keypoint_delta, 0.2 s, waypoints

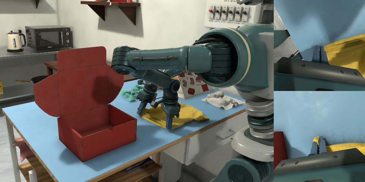R 33 545 1208, -34 94 2, 60 20 78, 3. L 166 544 1057, 3 100 7, -25 -6 97, 3. Base. Camera 570, 1 33 94, 100 -3 0

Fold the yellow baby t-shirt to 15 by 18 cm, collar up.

R500499500482494477518507523 L500500500493498529508502470 B500500500
